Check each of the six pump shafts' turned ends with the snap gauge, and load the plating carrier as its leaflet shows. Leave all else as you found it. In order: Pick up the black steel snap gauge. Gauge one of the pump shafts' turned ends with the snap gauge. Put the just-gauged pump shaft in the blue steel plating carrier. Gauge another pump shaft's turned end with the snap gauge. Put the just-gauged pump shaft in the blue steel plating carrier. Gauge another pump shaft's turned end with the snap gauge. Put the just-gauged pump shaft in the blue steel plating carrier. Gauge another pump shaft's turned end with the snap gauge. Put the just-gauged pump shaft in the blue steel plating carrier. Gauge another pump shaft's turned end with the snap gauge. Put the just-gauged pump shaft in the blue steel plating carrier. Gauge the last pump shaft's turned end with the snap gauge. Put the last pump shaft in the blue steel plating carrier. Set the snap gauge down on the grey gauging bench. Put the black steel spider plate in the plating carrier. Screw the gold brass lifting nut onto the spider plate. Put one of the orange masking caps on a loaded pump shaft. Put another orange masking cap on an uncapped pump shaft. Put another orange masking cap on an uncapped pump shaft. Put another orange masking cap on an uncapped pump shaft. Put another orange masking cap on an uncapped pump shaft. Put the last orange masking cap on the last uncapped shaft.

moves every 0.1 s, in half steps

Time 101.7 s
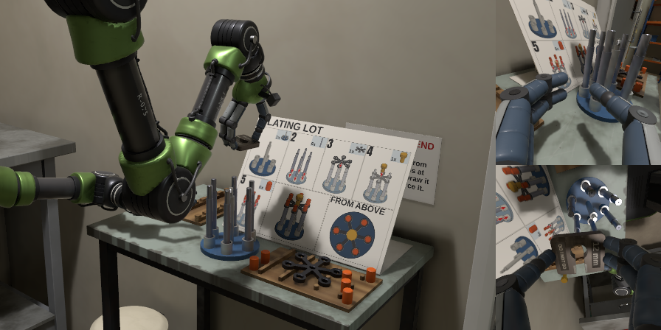C517 R498578556487599510429499429057t500463645i512538646m488538647e461587489 L467619568600500497497500400027t500523645i512479647m488479647e355592528

R433532523496488494500 L474494549i500499500
R433536521496488494500 L474494549t500501500i500499500m500499500
R435538520496490496500 L474494551i500499500
R435540520496490496500 L476494549t500502500i500499500m500499500
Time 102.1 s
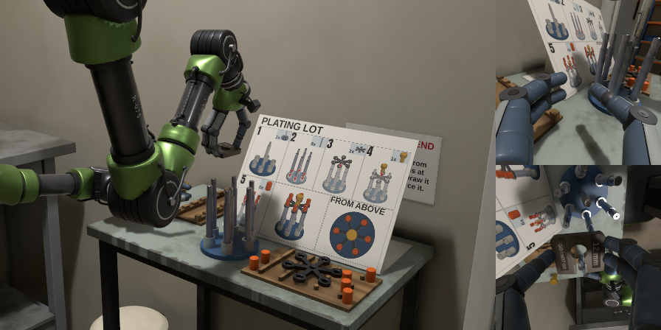C517 R488584560490599507434499425057t500463645i512538646m488538647e456588486 L464618576600500497497500400029t500524645i512478647m488478647e357592530

R437540520496490496500 L476494549t500501500i500499500m500499500
R437542518496490496500 L478494549t500501500i500499500m500499500
R437544518496490496500 L480492551i500499500m500499500
R439546516496490496500 L480492551t500501500i500499500m500499500
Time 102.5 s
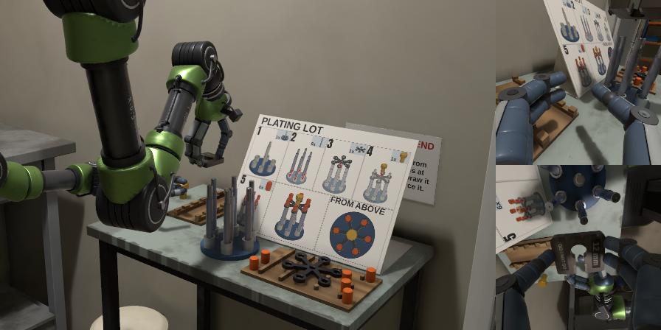C517 R479591563492600504438498421057t500463645i512538646m488538647e451589483 L460617584600500497497500400031t500525645i512477647m488477647e359592534

R439546516498490496500 L480492551i500499500m500499500
R441548514498488496500 L482490553500498502500t500501500i500498500m500498500
R441550514498490496500 L482490555494494506500t500501500
R443550514496490496500 L482488559486486511500t500502500i500498500m500498500
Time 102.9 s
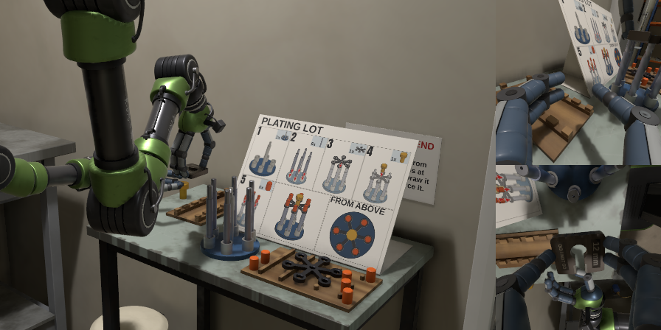C517 R470598565494600502443499418057t500463645i512538646m488538647e448590479 L457616592600501498498499400034t500526646i512475647m488475647e362591538

R444552512496490496500 L481486565471474525500
R445552512 L483484569457460536500t500502500i500498500m500498500
R446554510498492498500 L485482569444450548500m500499500
R448556510498494498500 L489480566438442554500t500502500m500498500
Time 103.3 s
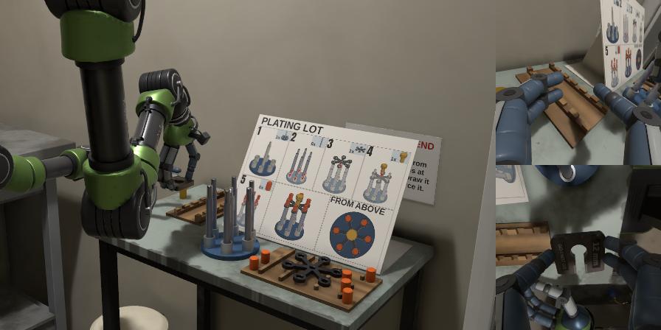C517 R461607568496600500447498415057t500463645i512538646m488538647e446591477 L455615603597519513517481403038t500528646i512473647m488473647e360592537

R450558510498494498500 L494478564436440556500i500499500m500499500
R452558510 L498480560436438556500t500502500i500498500m500498500
R454560508500496498500 L502480558436436556500t500501500
R458560508 L506480556436436558500t500502500i500498500m500498500
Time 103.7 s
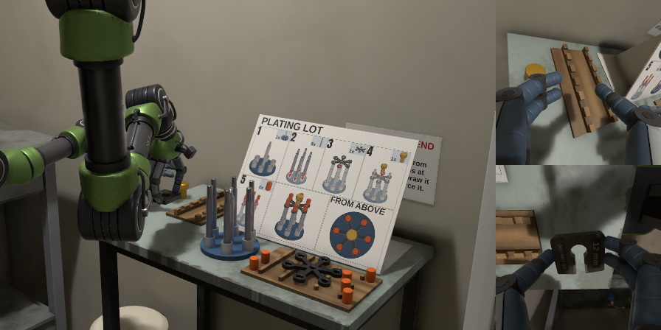C517 R454616570497600499449498414057t500463645i512538646m488538647e445591474 L454613614579555529554462425041t500530646i512471647m488471647e360592535

R462558507 L510480550436434558500t500501500
R468554505 L514482547436434558500
R474548503 L516482543438432558500
R480544501 L519484537438434556500
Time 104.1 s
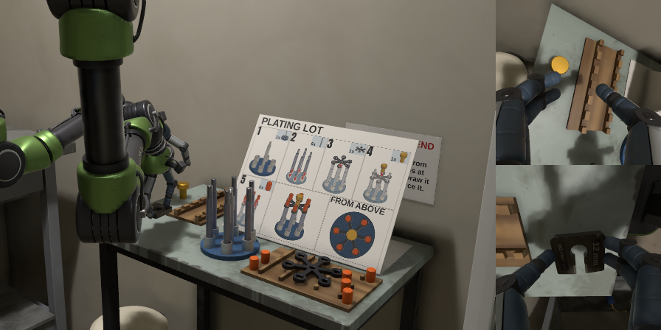C517 R448625571498600499449498414057t500463645i512538646m488538647e444591473 L455612622546585527586465462043t500531646i512470647m488470647e367590544

R484538501 L519486531442436552500
R490532500 L519488525448444546500
R494524498 L515490519461454537500
R496516498 L511492514473466527500
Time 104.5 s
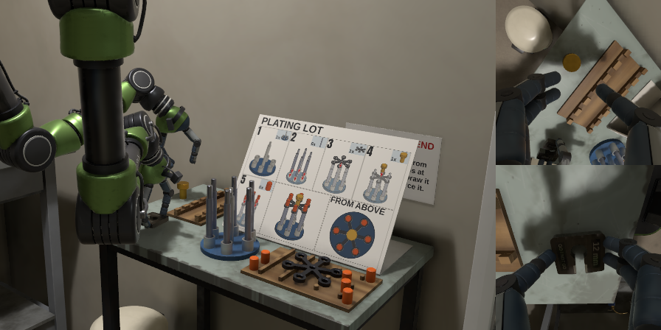C517 R446631571498600499449498414057t500463645i512538646m488538647e444591472 L457611626516598509599484499043t500531646i512470647m488470647e379585557

R498510498 L508494506483480517500
R498504498 L504496502
hold
hold
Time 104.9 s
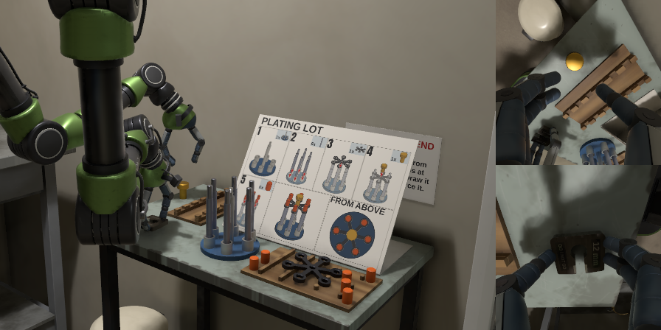C517 R446633571498600499449498414057t500463645i512538646m488538647e444591471 L458610627508600503599492508043t500531646i512470647m488470647e383582561

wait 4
R502498496 L500498496
hold
hold
hold
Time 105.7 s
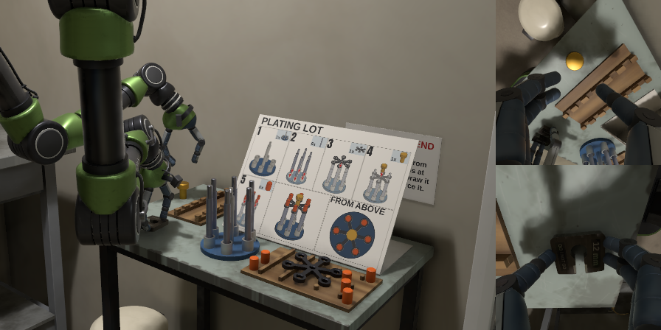C517 R446633571498600499449498414057t500463645i512538646m488538647e444592471 L458610627508600503599492508043t500531646i512470647m488470647e383582561

hold
R500504498
R498510498
R498516498
R498518500
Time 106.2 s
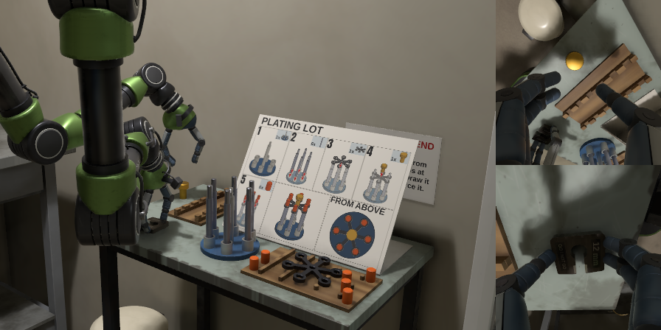C517 R446634571498600499449498414057t500463645i512538646m488538647e444592471 L458610627508600503599492508043t500531646i512470647m488470647e383582561

hold
hold
R500500498
hold
hold
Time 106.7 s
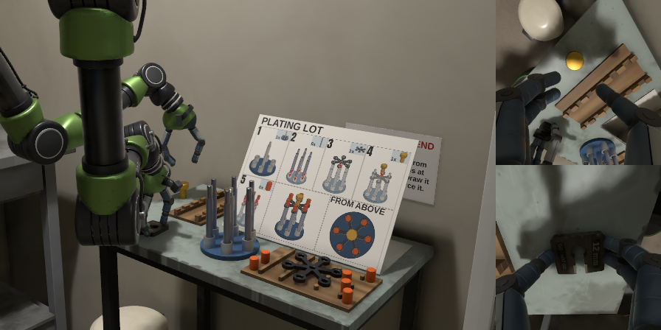C517 R446636571498600499449498414057t500463645i512538646m488538647e444592471 L458610627508600503599492508043t500531646i512470647m488470647e383582561

Rt500516497i500486498m500486498
R500496498t500501500i500499500m500499500
Rt500499500i500501500m500501500
R500494498t500498500i500503500m500503500
R498480498t500497500i500503500m500503500
R500462498t500492500i500507500m500507500
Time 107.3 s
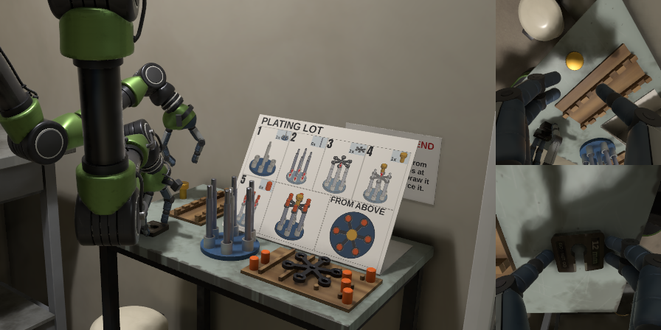C517 R446635571498600499449498414065t500459645i512541647m488541647e444592471 L458610627508600503599492508043t500531646i512470647m488470647e383582561

R502438496i500505500m500505500
R508414494
R525388487500504500500
R545370476500510500500i500501500m500502500
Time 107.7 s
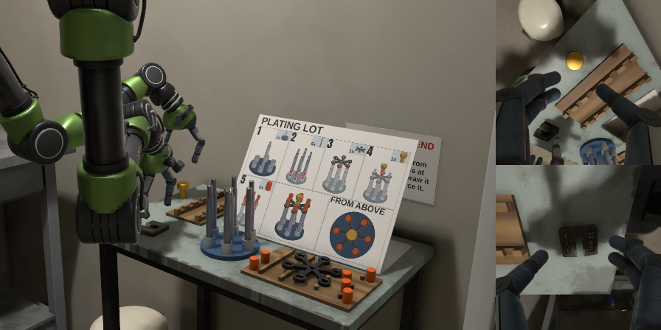C517 R448621570498600500449498414075t500453645i512546647m488546647e444591472 L458610627508600503599492508043t500531646i512470647m488470647e383582561

R567366463500520502500t500499501
R588372451500528502500t500498501i500502500
R604388440500534502500 L500498498
R617402432498538504500t500499500m500501500
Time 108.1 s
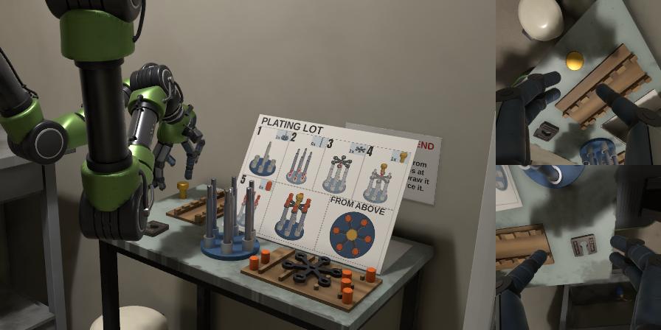C517 R462602563496600501437498422079t500451646i512547647m488547647e445591475 L458610627508600503599492508043t500531646i512470647m488470647e383582561

R627422425498540504500i500501500
R633438419498542504500t500499500i500501500m500501500
R639456413500542502500m500501500
R640472409500540502500i500502500m500502500
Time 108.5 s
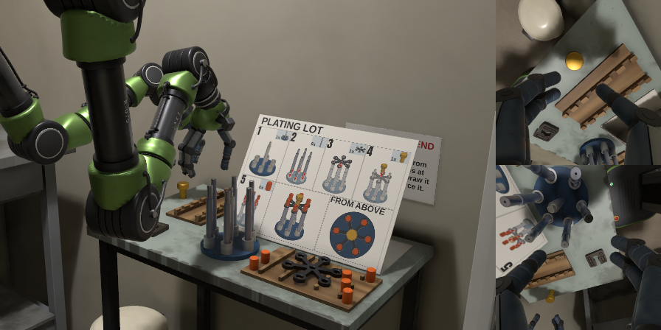C517 R482593551494600502422496438080t500450646i512548647m488548647e449591476 L459610627508600503599492508043t500531646i512470647m488470647e383582561

R642490405500540502500
R642504403500540502500t500499500
R638522403500540502500
R636536405500542502500t500498500i500501500m500501500
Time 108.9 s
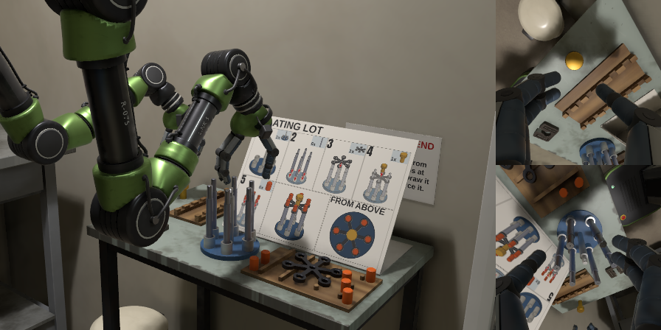C517 R504593537492600504411495456082t500450646i512549647m488549647e452591474 L459610627508600503599492508043t500531646i512470647m488470647e383582561

R630554407500542504500
R624570409500544504500
R611590412500542504500
R599604420500542502500
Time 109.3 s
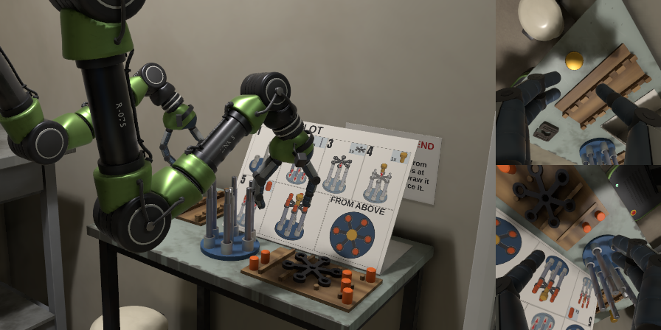C517 R523604524490599506403492477084t500448646i512550647m488550647e454591470 L459610627508600503599492508043t500531646i512470647m488470647e383582561

R577612435500534500500
R554612452498526500500
R531596469498516500500
R515576483
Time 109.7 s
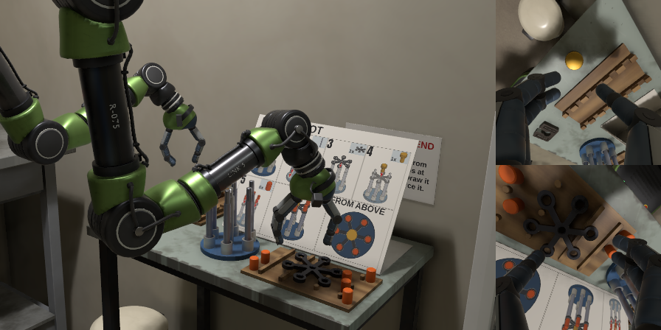C517 R532620516490599507401490490084t500448646i512550647m488550647e451592467 L459610627508600503599492508043t500531646i512470647m488470647e383582561

R504546492500504498500
hold
hold
hold
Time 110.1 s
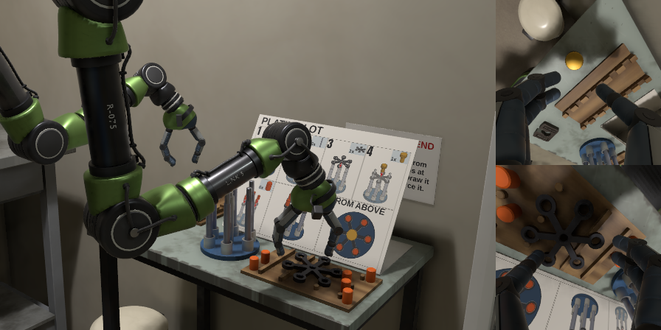C517 R532624516491599507401491491084t500448646i512550647m488550647e450592466 L459610627508600503599492508043t500531646i512470647m488470647e383582561

hold
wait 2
R498510500
R496522500500502500500
R496532502
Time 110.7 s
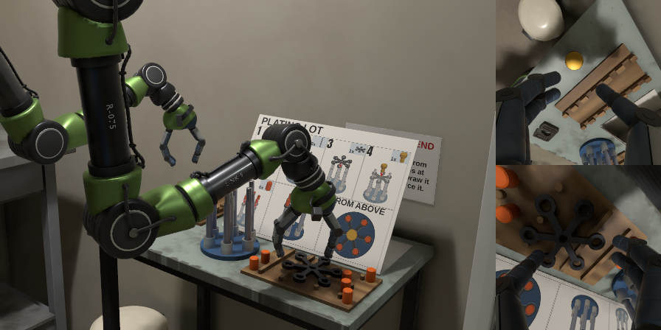C517 R532626516491599507401491491084t500448646i512550647m488550647e449592466 L459610627508600503599492508043t500531646i512470647m488470647e383582561

R496536502
R496534502
R496530502t500503500i500496500m500497500
R496522500t500511500i500488500m500489500
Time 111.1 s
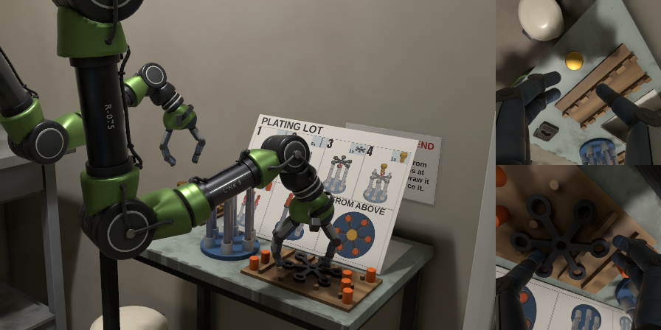C517 R531631517490599507401491492083t500449646i512549647m488549647e448592465 L459610627508600503599492508043t500531646i512470647m488470647e383582561

Rm500489500
Rt500510500i500495500m500496500
R498502500t500505500i500496500m500497500
Rt500517497i500486498m500487498
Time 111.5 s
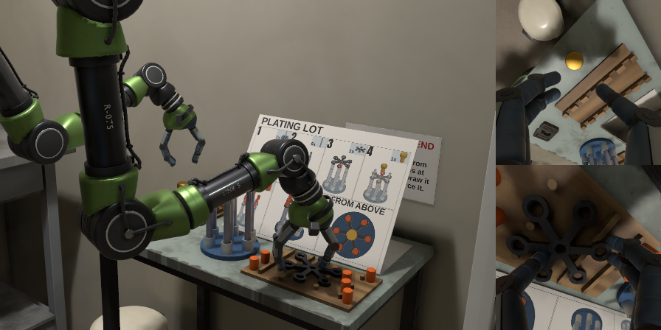C517 R531633517491599507401491492070t500455646i512543647m488543647e448592465 L459610627508600503599492508043t500531646i512470647m488470647e383582561

Rt500529493i500477496m500477496
Rt500532492i500474495m500475495
Rt500533492i500472495m500472495
R498496500i500471495
R498482500
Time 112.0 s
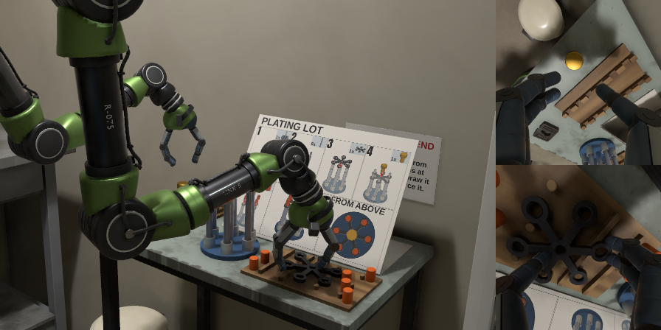C517 R531633517490599507401491493066t500458645i512541646m488541646e448592465 L459610627508600503599492508043t500531646i512470647m488470647e383582561

R496460502
R490424512502496498500
R479394523500494498500
R460368540500486496500
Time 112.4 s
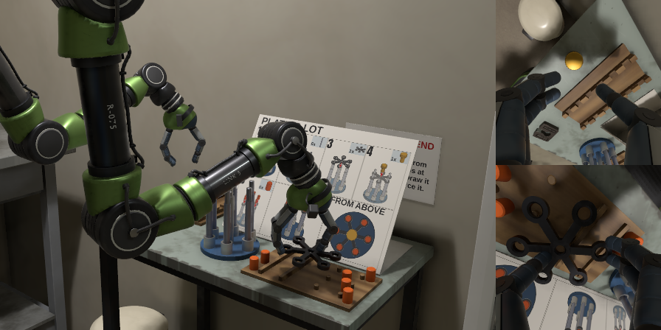C517 R530622519491599507401492491065t500458645i512541647m488541646e449592466 L459610627508600503599492508043t500531646i512470647m488470647e383582561

R442358556498476494500
R423360569496468494500
R407368578496464494500
R391382582496462494500
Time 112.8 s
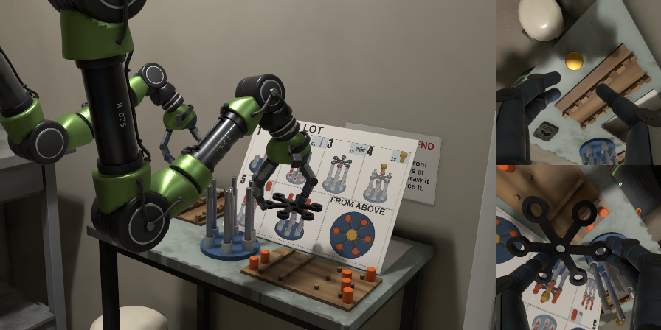C517 R519601529494600504403495475065t500458645i512541647m488541646e453591470 L459610627508600503599492508043t500531646i512470647m488470647e383582561

R379396583496460492500
R367420581496458492500
R365444577496458492500
R375480563496462494500
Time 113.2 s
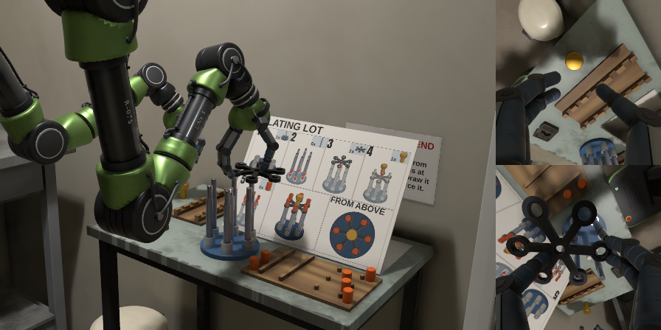C517 R499589542498600501411499455065t500458645i512541647m488541646e453590476 L459610627508600503599492508043t500531646i512470647m488470647e383582561

R398510548496468496500
R429534529498478498500
R457542516
R478534505
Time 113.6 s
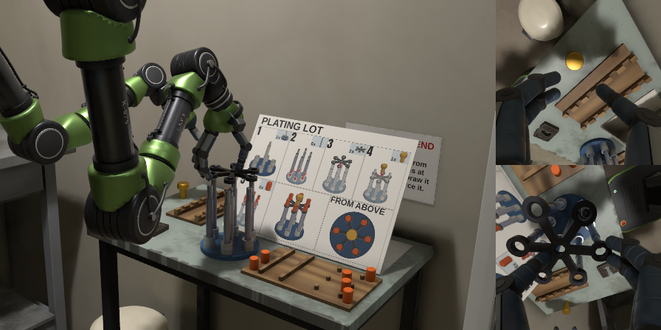C517 R488594547500600499417499445065t500458645i512541647m488541646e449591475 L459610627508600503599492508043t500531646i512470647m488470647e383582561

hold
hold
hold
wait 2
R500504498496502496500
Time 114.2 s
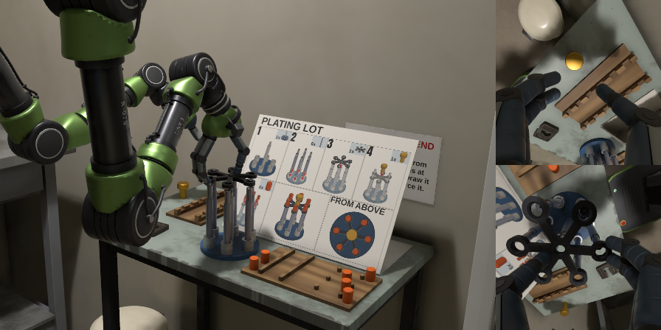C517 R488596547499600499417499444065t500458645i512541647m488541646e448591473 L459610627508600503599492508043t500531646i512470647m488470647e383582561

R500512500494504496500
R498518500494504496500
R498522500
R498528498
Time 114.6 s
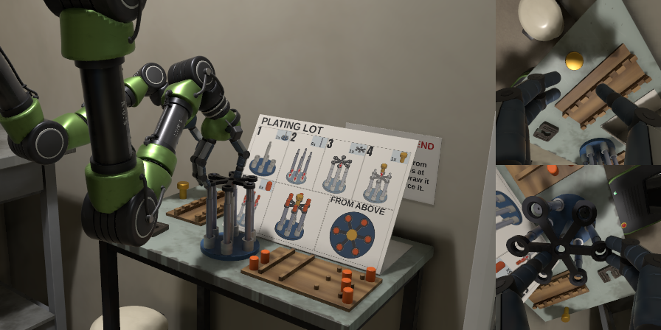C517 R488598547501600497416499446065t500458645i512541647m488541646e448591473 L459610627508600503599492508043t500531646i512470647m488470647e383582561

R498534498
R498536498
R498536498
R498524498
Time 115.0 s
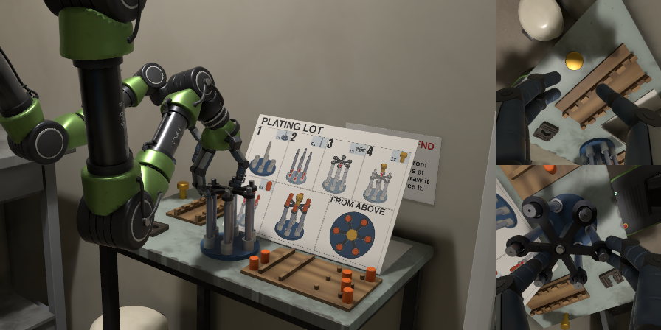C517 R488604547501600496416499446065t500458645i512541647m488541646e447592469 L459610627508600503599492508043t500531646i512470647m488470647e383582561

hold
hold
hold
Rt500524495i500479496m500480497 L498510504500500502500
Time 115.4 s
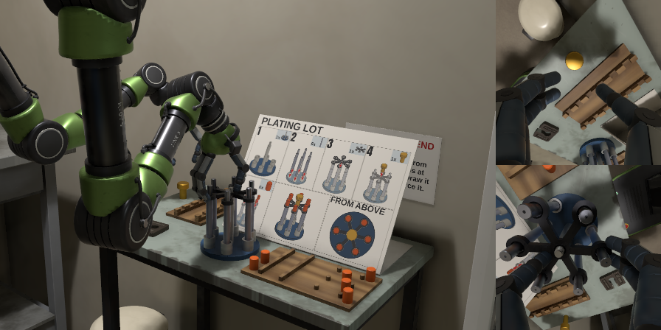C517 R488606547501600497416499446065t500458645i512541647m488541646e447592468 L459610627508600503599492508043t500531646i512470647m488470647e383582561

R500498498t500508499i500493499m500493499 L498522508498500506500
Rt500499500i500501500m500501500 L497540514496500510500
R500494498t500498500i500502500m500502500 L497550518496500512500
R500480500t500497500i500503500m500503500 L497548518496500510500
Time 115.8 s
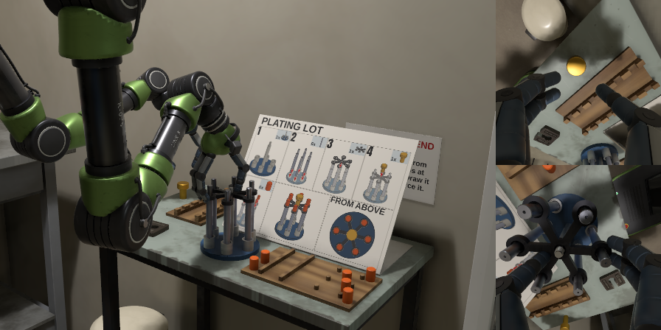C517 R488606547501600496416499446070t500456645i512543647m488543646e447592469 L458615629504600501600496508043t500531646i512470647m488470647e385581563

R498464500t500496500i500504500m500504500 L497538514498500508500
R500448498t500492500i500508500m500508500 L498524508
R500442494i500506500m500506500
R511444482t500496501m500503500
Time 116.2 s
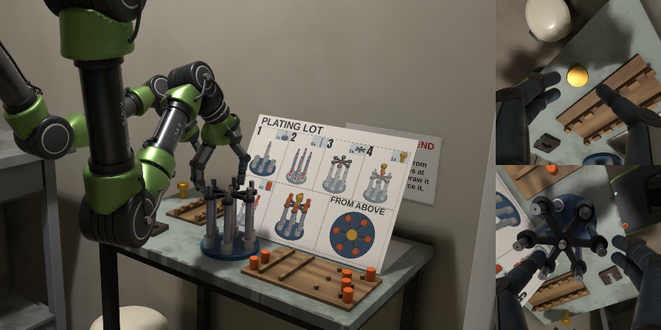C517 R488599547502600497416499446084t500449645i512550647m488550646e448591472 L458620631500600500600500508043t500531646i512470647m488470647e386580564

R523450467504502502500i500501500
R546468440512510504500
R571490417522516509500t500501500
R588520401530524513500
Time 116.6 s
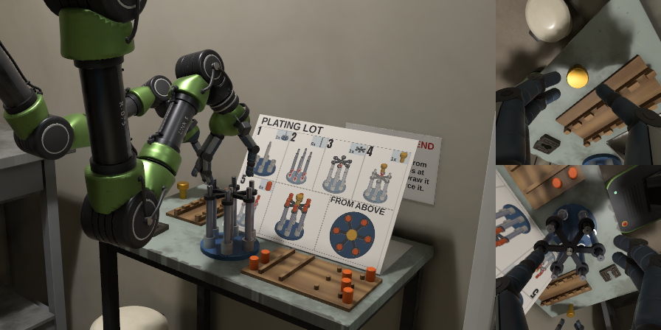C517 R494594540499600502414500449086t500448646i512551647m488551646e448592470 L458621631500600500600500508043t500531646i512470647m488470647e386580564

R598544400535528515500
R593556414536528513500
R587556431532524511500
R570540451
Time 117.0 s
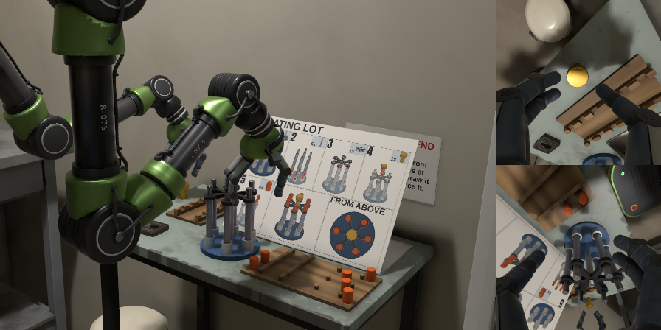C517 R508601527492598520408501461085t500449646i512551647m488551646e442592460 L458620631500600500600500508043t500531646i512470647m488470647e386580564

R554524462
R533510475504504500500
hold
hold
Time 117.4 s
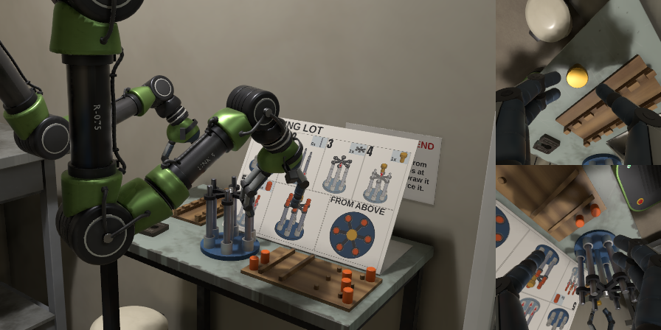C517 R515604523492596525406501465085t500449646i512551647m488551646e441592460 L458621631500600500600500508043t500531646i512470647m488470647e386580564

hold
hold
L498510500
L498522500
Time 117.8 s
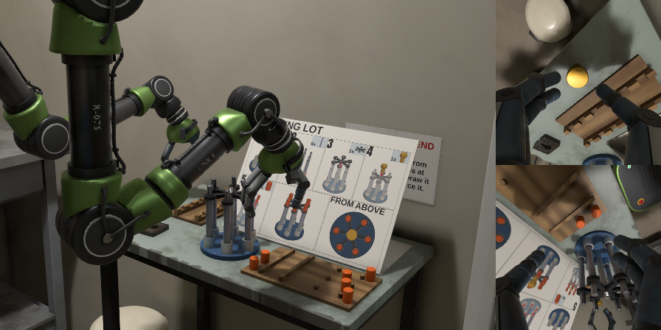C517 R516604522492596525406501465085t500449646i512551647m488551646e441592460 L458621631500600500600500508043t500531646i512470647m488470647e386580564

L498532500
L498536500
L498534500500502500500
L498532500t500496500i500505500m500505500
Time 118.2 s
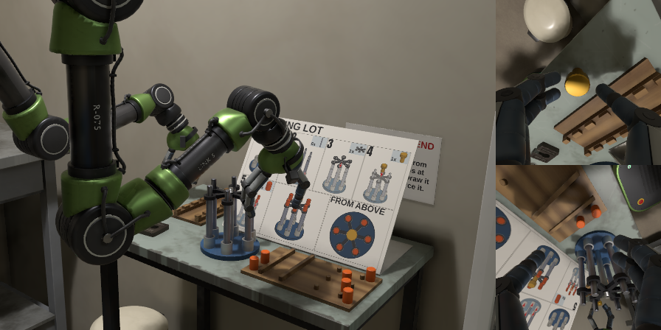C517 R516604522492596525406501465085t500449646i512551647m488551646e441592460 L458627631500600500600500508043t500531646i512470647m488470647e385581564

L498522500t500495500i500506500
L498514498500500500500t500495500i500506500m500505500
Lt500495500i500506500m500505500
L500502498t500495500i500506500m500505500
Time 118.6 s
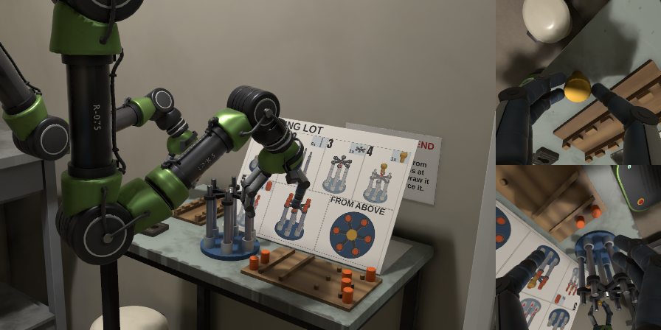C517 R516604522492596525406501465085t500449646i512551647m488551646e441592460 L458629631500600500600500508030t500524646i512478647m488477647e385581564

Lt500495500i500506500m500505500
Lt500499500i500501500m500506500
Lt500494498i500506498m500505498
Lt500482493i500515494m500513495
Lt500477490i500518493m500516493
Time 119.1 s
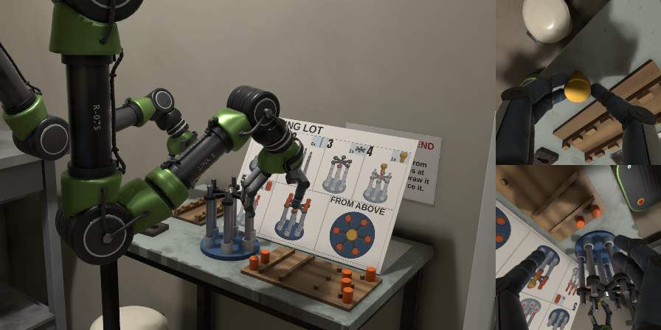C517 R516604522492596525406501465085t500449646i512551647m488551646e441592460 L458629631500600500600500508026t500522645i512480647m488479647e385581564

R500492498e500494500 L498492500m500516494e502492502
R498480498e500482500 L498480498m500516494e502482502
R498464498e500466500 L498462498i500518494e502464502
R498448498e502452502 L498446498t500478491i500519493m500518494e502452502
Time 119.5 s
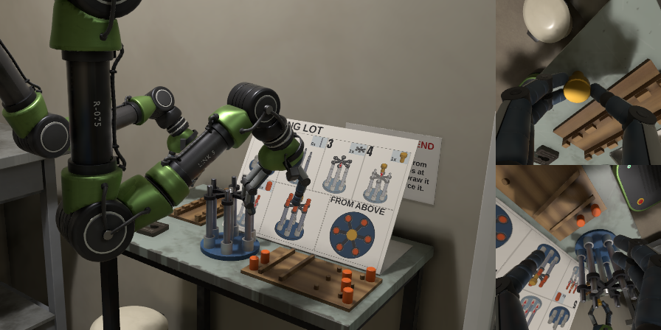C517 R516602522492596525406501465085t500449646i512551647m488551646e441590460 L458627631500600500600500508024t500521645i512480647m488479646e385579564

R498434498e506444504 L498430498t500477490i500520492m500519493e502442502
R498428498e508442504 L498424500t500474488i500523491m500521492e502438502
R500430500e506442504 L498428500t500473487i500524490m500522491e502438502
R500436500e504440502 L498434500t500472486i500525489m500524490e502438502
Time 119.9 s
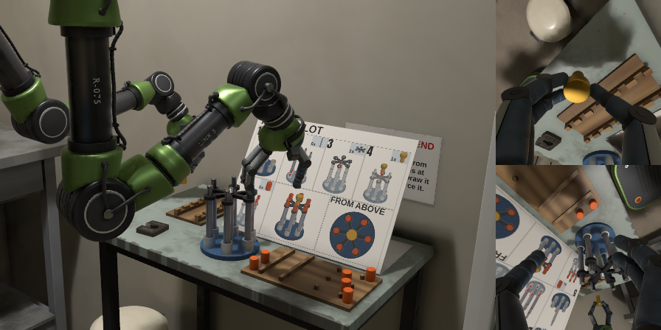C517 R516591522492596525406501465085t500449646i512551647m488551646e441581460 L458617631500600500600500508024t500521644i512480647m488479646e385570564

R498436500e502440502 L498436498t500472487e502438502
R498438498e502440500 L498436498e502438502
R498438498e500440500 L498438498e502438502
R498438498e500440500 L498436498e502438502
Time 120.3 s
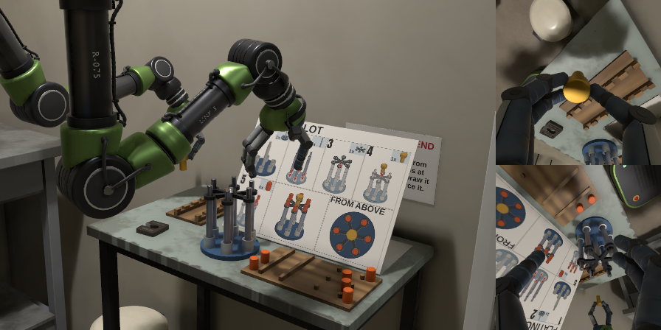C517 R516582522492596525406501465085t500449646i512551647m488551646e442572460 L458607631500600500600500508024t500520644i512480647m488479646e385561564

R498438498e500440500 L498438498e502438502
R498440498e500440500 L498438500e502438502
R498440498e500440500 L498438500e502438502
R498442498e500440500 L498440500e502438502
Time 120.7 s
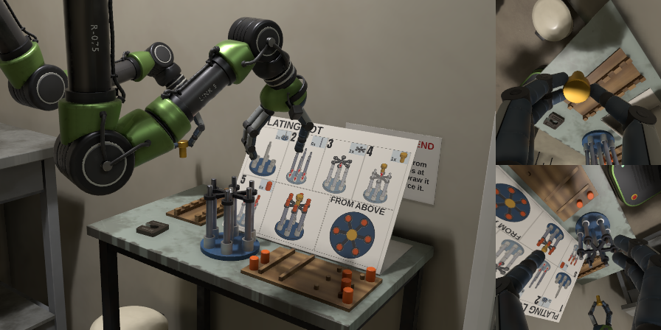C517 R516573522492596525406501465085t500449646i512551647m488551646e441562460 L458598631500600500600500508024t500520644i512480647m488479646e385551564

R498448498e496440498 L498446498e502440502
R498462498e494450496 L498460498e502450500
hold
hold
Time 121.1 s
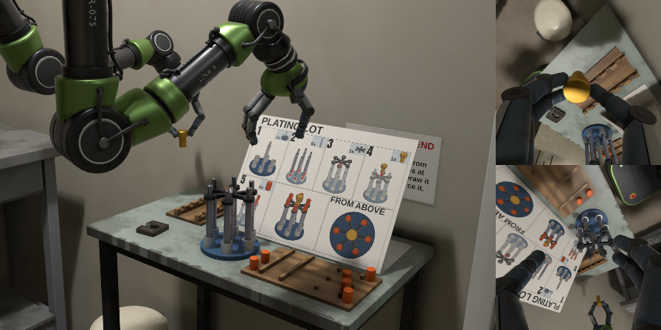C517 R516566522492596525406501465085t500449646i512551647m488551646e441554460 L458591631500600500600500508024t500520644i512480647m488479646e385543564

hold
hold
L500494496
L507492480500502500500
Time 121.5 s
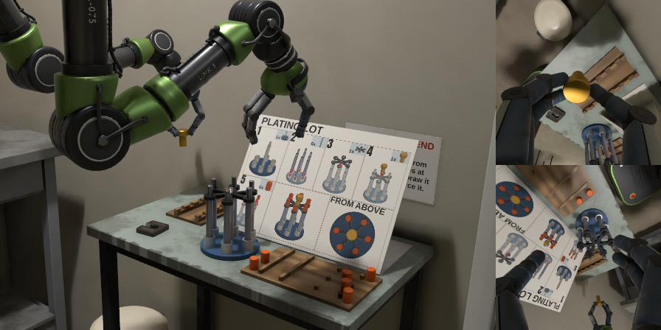C517 R516566522492596525406501465085t500449646i512551647m488551646e440554460 L458591631500600500600500508024t500520644i512480647m488479646e385543564

L518486459500504500500
L535480425500508502500
L550474394500510502500
L561472370500512502500
